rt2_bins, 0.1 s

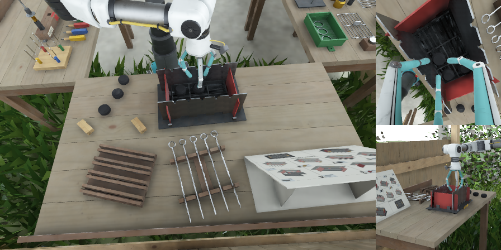R 561 5 124, -3 1 -100, 25 -97 -1, 54, tips 0 -33 199, 29 18 199, -29 17 199. Base. Camera 1012 -189 697, -43 13 -89, 36 93 -4

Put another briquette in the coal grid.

0 122 120 140 128 128 128 176 128 128 128 128 128 128 128 128 128 128 128 128
